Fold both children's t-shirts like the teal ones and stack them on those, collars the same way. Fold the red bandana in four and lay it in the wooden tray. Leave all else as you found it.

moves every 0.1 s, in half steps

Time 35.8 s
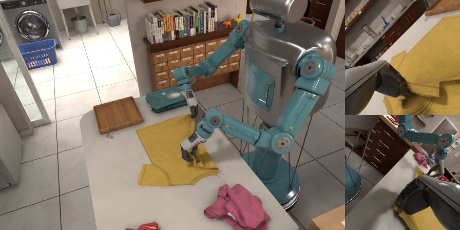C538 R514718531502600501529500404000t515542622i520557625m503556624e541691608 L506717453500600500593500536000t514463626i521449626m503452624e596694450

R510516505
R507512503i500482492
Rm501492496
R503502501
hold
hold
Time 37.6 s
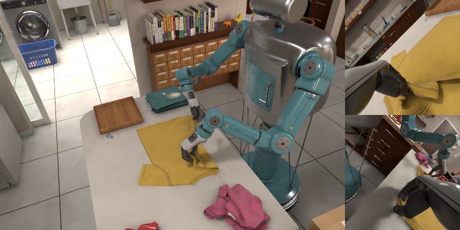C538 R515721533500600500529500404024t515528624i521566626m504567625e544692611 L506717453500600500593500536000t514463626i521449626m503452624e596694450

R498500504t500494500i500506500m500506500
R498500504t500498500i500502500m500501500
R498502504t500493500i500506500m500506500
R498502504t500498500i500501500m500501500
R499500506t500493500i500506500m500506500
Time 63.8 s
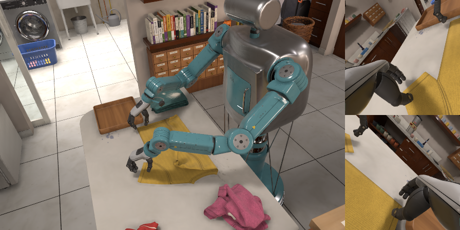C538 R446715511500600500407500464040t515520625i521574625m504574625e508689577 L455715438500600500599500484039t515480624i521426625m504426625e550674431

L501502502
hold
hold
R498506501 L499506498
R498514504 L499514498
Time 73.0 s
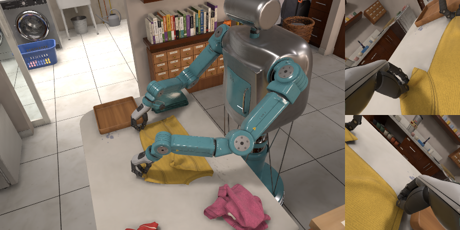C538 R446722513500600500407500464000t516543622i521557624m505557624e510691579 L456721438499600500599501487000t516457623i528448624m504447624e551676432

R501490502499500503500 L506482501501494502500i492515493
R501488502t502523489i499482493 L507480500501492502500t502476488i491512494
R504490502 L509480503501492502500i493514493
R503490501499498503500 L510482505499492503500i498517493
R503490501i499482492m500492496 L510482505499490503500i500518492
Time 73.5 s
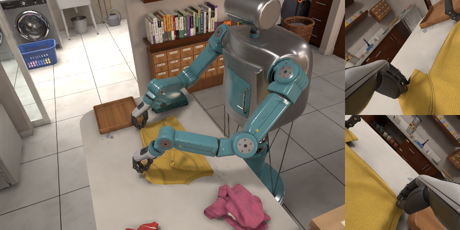C538 R446719513497600499407497463000t516542623i521557625m504556624e510691580 L458716439497600500600503494000t513456622i524447624m504445625e554678430

R504492502 L511480502501490502500i498517492
R504490502499500503500 L511480502501490502500m500511495
R504492502 L514482503498490501500
R504494502 L513480506499490503500
R505494504498500501500 L515480505499488503500
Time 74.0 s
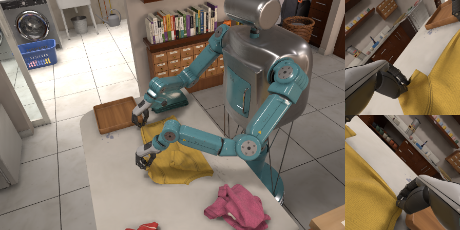C538 R447717514496600499407496463000t516542623i521557625m504556624e511691581 L461710439494600500600506504000t512456622i523448624m503445625e557680428

R507492503498500504500 L518480505499488503500t506476489
R507494503 L522482507501488502500
R507494503499500503500 L522482507501488502500
R507494503499500503500 L523482509499488503500t506476488
R507494503498500504500 L527482511499488503500
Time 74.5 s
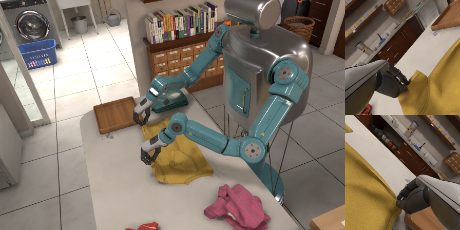C538 R449715514493600497407492464000t516542623i521557625m504556624e512692583 L467705442492600499599508515000t512455622i523448624m503445626e561683428

R509494503498500504500 L528482510499486503500i497516492
R510494505499500503500 L530482509498486504500
R509494503499500503500 L531482511498486504500
R509496503499500506500 L531484511499486503500
R509496503 L528486510499486503500m503512494
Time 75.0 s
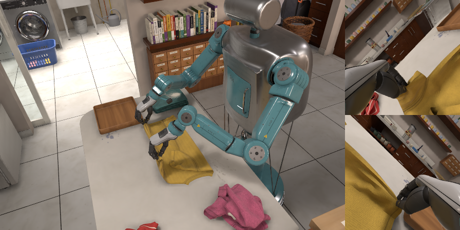C538 R451713515489599496408488464000t516542623i521557625m504556624e514694585 L475700444488599497595512527000t508456622i517447624m502444626e565686428

R508498505499500503500 L525486510499488503500
R507498503499500503500 L523488509499490503500
R506498501 L520490509498492501500
R506498501498500501500 L516492506498494501500
L512496504500496500500
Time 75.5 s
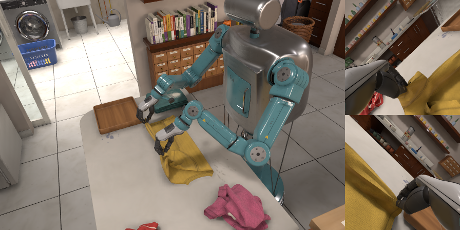C538 R453713516487599495408486464000t516542623i521557625m504556624e515694587 L480698446486599495593514534000t509456622i518447624m504444626e567688429

L508498502500496500500
R500500500501500502500
hold
R500500500500500500500
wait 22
R501500502499500503500 L504500502499498503500
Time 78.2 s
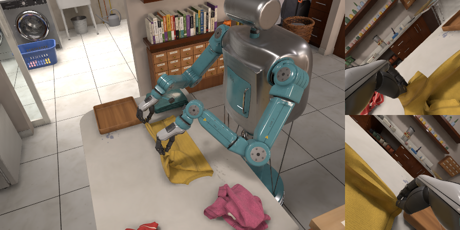C538 R453713516487599495408486464000t516542623i521557625m504556624e515695587 L481697447487599495592514536000t509456622i518447624m504444627e567688429

R504500502498500504500 L509500503499496503500
R507502503497500507500 L514502507498494504500
R507500503497500507500 L519504507497490507500
R508502505497500509500 L524506511497488507500e518512502
R508502505495500510500 L527506511495488508500
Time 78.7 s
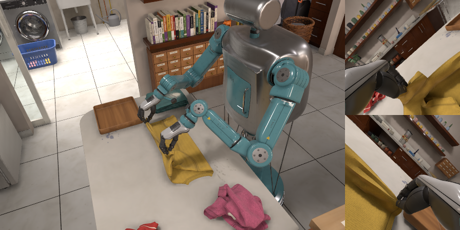C538 R454713517481598493409480464000t516542623i521557625m504556624e518696590 L484698448482598492589519542000t509456622i518447624m505444627e570691430

R509504503496500512500 L528508513495486508500
R509504503496502512500 L529512512495486508500
R509504503496502512500 L527514511495488508500
R509504503495500510500 L525514510495488508500
R509506503495500510500 L525516510495488508500
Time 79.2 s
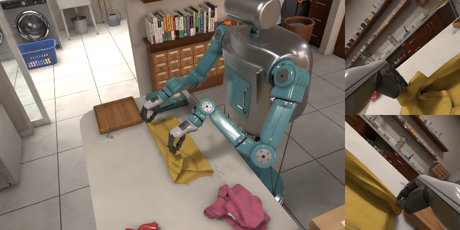C538 R456714517471595489411469466000t516542623i521557625m504556624e523699593 L491701451476596486582528551000t509456622i518447624m505443627e576695432

R508506505496500512500 L524518511496488505500
R509508503497500509500 L523518509496490505500
R508508502497500509500 L523520509496490505500
R507508503497500509500 L522526507494490506500
R507510503497500509500 L520528509496492505500
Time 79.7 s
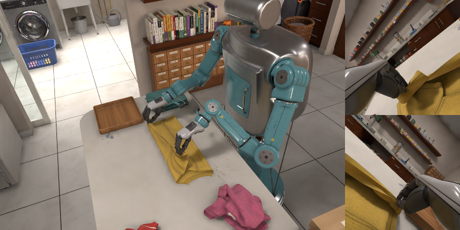C538 R458715518462592485414460467000t516542622i521557625m504556624e529701597 L497706453473594479575534557000t509456622i518448624m505443627e582699436

R507510503497500509500 L519530507496492505500
R507510503498500508500 L517530508496492505500e519508504
R506510501497500507500 L513526506
R504510502498500504500 L510522505498496501500
R503506501498500504500 L508518505498496501500
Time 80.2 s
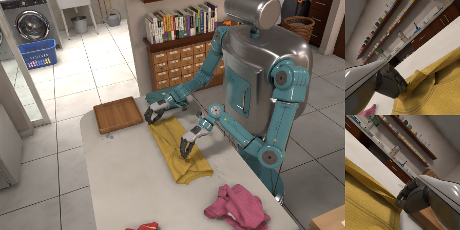C538 R459718519457589483417454469000t516542622i521557625m504556624e533702599 L501713455471592475571538560000t509456622i518448624m505443627e587701437

R501504502 L504512502
L503508501
hold
hold
hold
R500500500501500497500t502520491i499485493m500494497 L500500500502500499500t509479490i502514494m500511494
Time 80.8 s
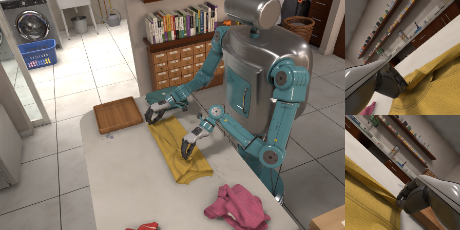C538 R459718519456588483418452469000t516542622i521557625m504556624e534702599 L502715455471592475570539560000t509456622i518448624m505443627e588701438

R499498498503500493500t500505497i499496497m500502499 L499498498504502495500t507495497i502502498m500501497
R499498498506500487500t499488501i500508500m500510501 L499498498507502493500t506514501i502487501m500490498
R499498498506500484500t499481502i500513501m500512501e470490494 L499500498510504489500t505520502i501482502m500488499
R498496497507500481500t499479502i500514501m500511501 L497500499510504486500t505522503i501482502m500487500
R496498498509500480500t499489501i500507500m500506500 L496498498510504486500t501512501i501492500m500494500
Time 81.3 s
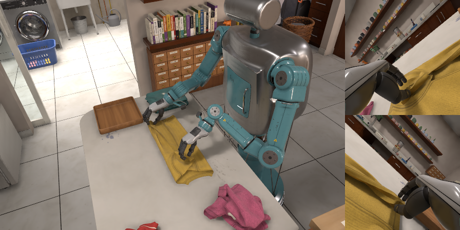C538 R459718519466593487413463467027t515527624i521568625m504568625e528700597 L502715455478596481574529561026t515473624i521432626m504432625e586701437

R498498497507500478500m500502500 L499498498511504488500t500504500i500498500m500498500
R499498498507500478500 L499500498511506488500t500499500
R499498498509500480500t500501500 L500498500510506489500
R497498499508500483500 L500498500508504490500
R499498498505500485500 L500500500506504491500
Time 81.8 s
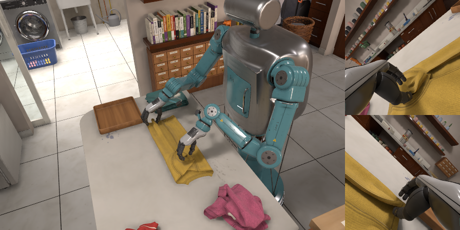C538 R460718518483598494408482465032t515523624i521570625m504570625e522698592 L502715455487599491579516560032t515476624i521430626m504430625e584700437

R499500498506500487500 L500500500506506491500
R501500497504500488500 L500500500505506492500
R503500498504500488500 L503500501503504493500
R506500501503500491500 L507502503502504496500
R509500503503500491500 L510502505502504496500
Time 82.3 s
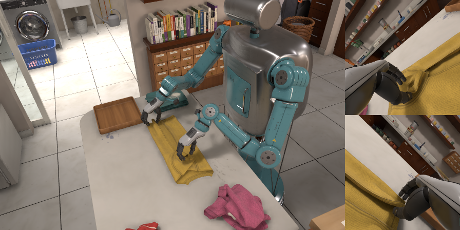C538 R460718518494600498407494464032t515524624i521570625m504570625e519697589 L503715456493600495582509556031t515476624i521430626m504430625e583699436

R514500503503500491500 L513502506504504495500
R515500505505500492500t500502500m500499500 L514502507504506495500
R518500505503500493500t501507499i500497500m500498500 L517502508502506496500
R519500504502500492500t500500501i500500501m501500500 L518502510501504497500
R520502506502500492500t500498500 L519502511502504496500
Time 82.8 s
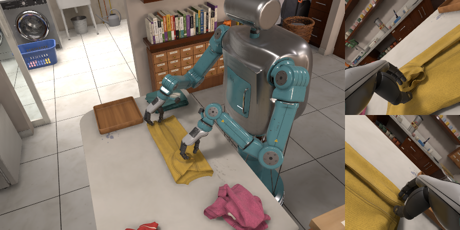C538 R465718520501600501407501464027t515527624i521569625m504569625e519697588 L507715458496600498585504553031t515476624i521430626m504430625e585700435

R520502506503500493500i500501500m500501500 L521504510502506496500
R523502506503500493500t500498500 L521504510e512498492
R523502506503500493500 L519502511502504499500
R522502507503500493500 L518502510501506497500
R518502505 L517504508501506497500
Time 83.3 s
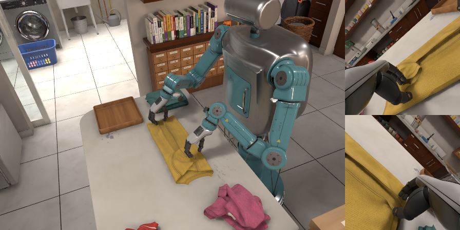C538 R471718521507600503407508464032t515523624i521570625m504570625e520697589 L512716461498600499587502549031t515476624i521430626m504430625e588700434

R515500505502500496500 L514504507501504497500
R515500505 L512502507502504499500
R512500504 L508500505502506499500
R509498503 L506498501500506500500
R507492503 L503492501498506501500
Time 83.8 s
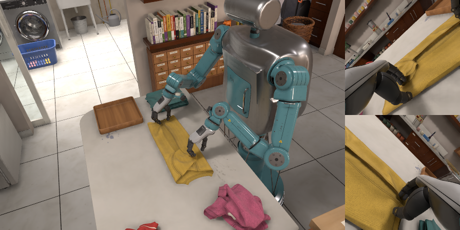C538 R475718523509600504407510464032t515523624i521570625m504570625e521698590 L515716462499600500589501545031t515476624i521430626m504430625e590700433

R506484501498500501500 L503486501499506503500
R504476502498500504500 L503478501499506503500
R504470502499500506500 L503472501498506504500
R504466502499500506500 L503468501497506507500
R506464501497500507500 L502464499497506507500
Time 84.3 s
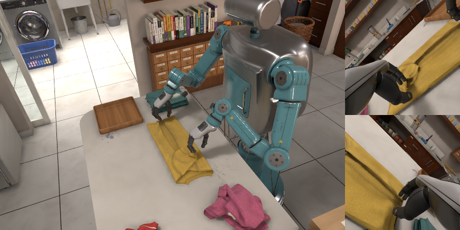C538 R476712523505600502407506464032t515523624i521570625m504570625e520697590 L516710462496600498592505540031t515476624i521430626m504430625e589699432

R506464501497500507500 L503466498497506507500
R503468501497500507500 L502470499497504507500
R500474500499500506500 L502476499499502506500
R500482500 L500482500499502503500
R502490499499500503500 L500490500498502501500
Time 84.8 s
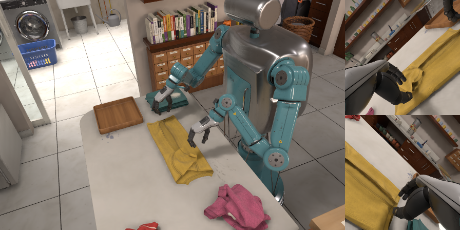C538 R476704523500600501407500464032t515523624i521570625m504570625e519697589 L516703462491600497593510536031t515476624i521430626m504430625e588698431

L500498500
R500502500500500500500
hold
hold
R501500502500496500500t500496500i500504500m500504500 L497500502500504500500t500504500i500496500m500496500
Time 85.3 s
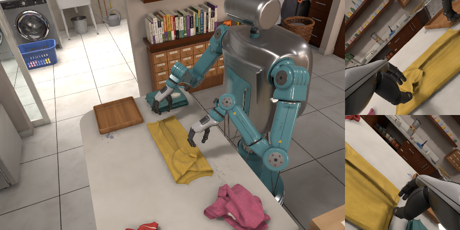C538 R476704523500600500407500464032t515523624i521570625m504570625e519697589 L516703462490599496593510536031t515476624i521430626m504430625e587698430

R502500503500490500500 L490500507502508499500
R503500505500486500500 L485500510502510499500
R504500507500482500500e496492527 L482500512501512497500
R505500508499478498500 L478498517501518497500t500501500
R504500509499474498500 L474498519501520497500
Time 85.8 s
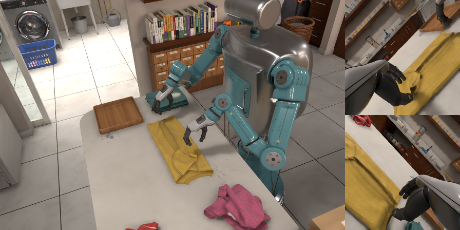C538 R477704524500600500412500452039t515520624i521574625m504574625e518695594 L512703465492600498596508526039t515480624i521426626m504426625e584697430

R504502509500472500500 L469500522501522497500
R505502511500468500500 L466500525502526496500
R508502512500466500500 L464500529501528494500
R508502512499464498500 L461500532499530496500
R508504512499462498500 L458500535501532497500
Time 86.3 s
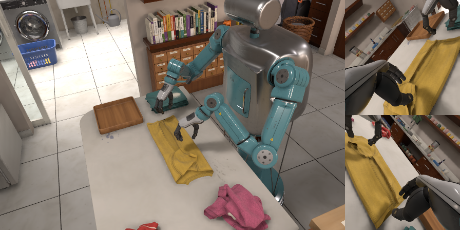C538 R479705527500600500430500428039t515520624i521574625m504574625e518692603 L503703472496600499600504502039t515480624i521426626m504426625e576694432

R506504513500462500500 L458498535501530497500
R505504511500464500500 L461498535501530497500
R507504510499466498500 L462500537501530497500
R505504508499468498500 L462500537501530497500
R504504507500468500500 L462500537499530498500
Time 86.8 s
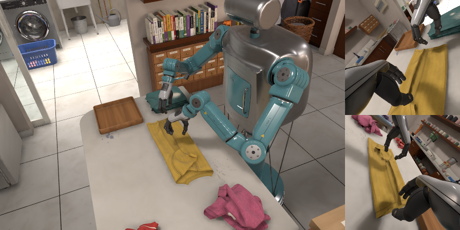C538 R480706530501600500457500410039t515520624i521574625m504574625e517688611 L492703481499600500597501475039t515480624i521426626m504426625e565690435

R505504504500468500500 L463500538499528498500
R505506504500470500500 L464500540500528500500
R504506502500472500500 L464500540501528502500
R504506502500472500500 L466502539501526502500
R504506502499472498500 L467506541500526500500
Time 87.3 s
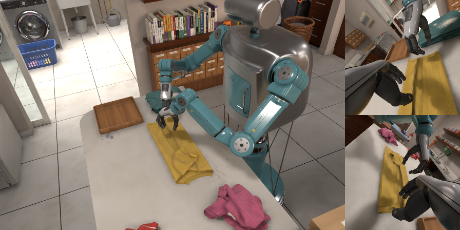C538 R482707531500600500483500401039t515520624i521574625m504574625e515686613 L483703491500600500587500451039t515480624i521426626m504426625e555686440

R504506502499474498500 L466508544500526500500
R503508501500474500500 L466508544501526502500
R503508501500474500500 L468510542501526502500
R503508501500476500500 L468512542500526500500
R503508501500478500500 L467514545500526500500
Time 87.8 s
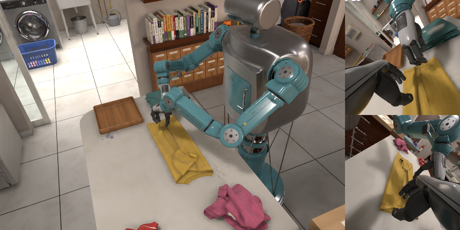C538 R482709531500600500507500400039t515520624i521574625m504574625e513684612 L474706502500600500573500432039t515480624i521426626m504426625e547681448

R503508501500478500500 L468516547501524502500
R503508501500478500500 L470516546501524502500e468468531
R503508501500480500500 L472514542500522500500e466460525
R501508502500484500500 L475514538500518500500e470460527
R500508500500486500500 L478514536501516502500e475464528
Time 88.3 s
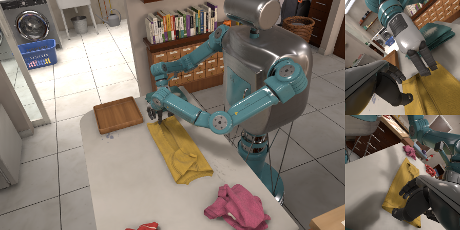C538 R483711532500600500525500403039t515520624i521574625m504574625e511684610 L466710514500600500557500418040t515480624i521426626m504426625e538672456

R500508500500488500500 L482512531501514502500e478466529
R502506499500490500500 L483510525500512500500e483472528
R500504500500492500500 L486508523500510500500e485476529
R500504500500494500500 L490508518500508500500e489482524
R500502500500496500500 L493504512501506502500e492484517
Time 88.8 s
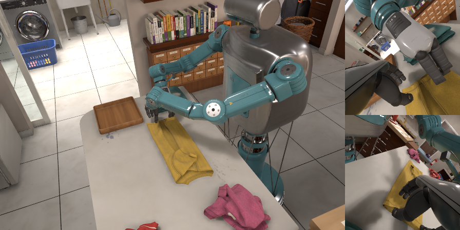C538 R483713532500600500533500406039t515520624i521574625m504574625e511684609 L462712521500600500548500412040t515480624i521426626m504426625e533664464

L496504505e497492509
L499500503e497498502
L501500502500500500500
hold
hold
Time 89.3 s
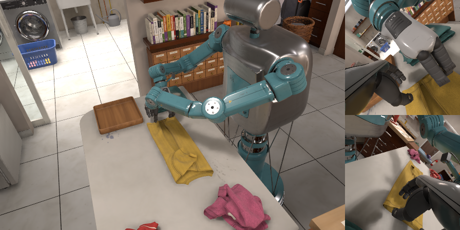C538 R483713531500600500534500406039t515520624i521574625m504574625e511684609 L462713521500600500547500412040t515480624i521426626m504426625e533663465

hold
R500506500 L498506501
R500514500 L498514501
R499520503 L498520501e499496506
R499522503 L497522499e497494507
R499524503 L496524501e498496508
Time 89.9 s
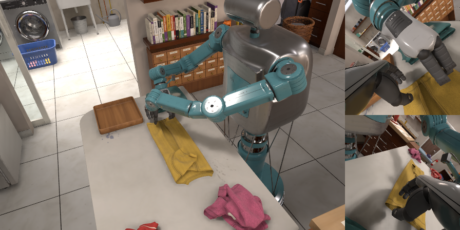C538 R483716532501600500534500406039t515520624i521574625m504574625e512684609 L461716522500600500547500412040t515480624i521426626m504426625e533663466

R501524502 L498526501e498500511
R500522500 L498520501e499500510
R500516500 L499514503e499498510
L499510503e499498506
Le498500501
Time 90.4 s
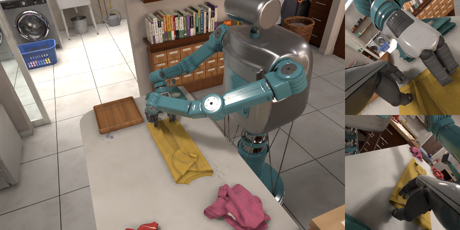C538 R483721532501600500534500406039t515520624i521574625m504574625e513686609 L461721522500600500547500412040t515480624i521426626m504426625e533662468

R498500501 L499500498
hold
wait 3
R500502500 L500502500
R500504500 L500504500
R500506500 L501506502
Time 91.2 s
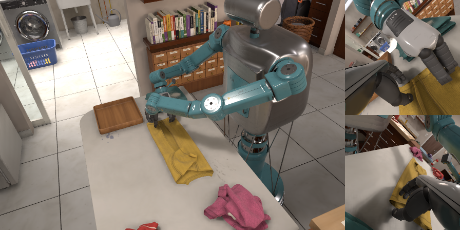C538 R483721532500600500534500406039t515520624i521574625m504574625e513686609 L460721522500600500547500412040t515480624i521426626m504426625e533663468

R500508500 L500506500
L500506500
hold
hold
Rt500503500i500499500 Lt501498500i500502500
R500504500t501507499i500497500m500499500 L501506497t501493499i500505499m500502500
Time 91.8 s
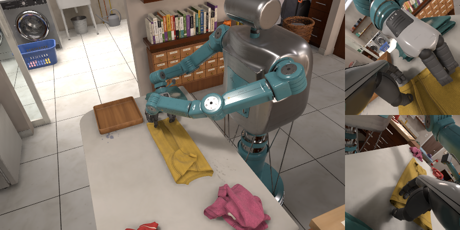C538 R483722532500600499534499406038t515521624i521573625m504574625e513686609 L461722522500600500547500412039t515481624i521427626m504426625e533663469

Rt500503500i500499500m500500501 Lt500498500i500502500m500501500
R500506500t500505499i500497500m500498500 Lt501492499i500504499m500502500
Rt500499500m500497500 Lt500499500i500501500m500502500
Rt500504500i500496500m500499500 Lt500496500i500502500m500501500
Rt500498500i500499500m500499500 Lt501489498i500507499m500504499
Rt500502500i500498500 L500506500t500499500i500501500m500501500
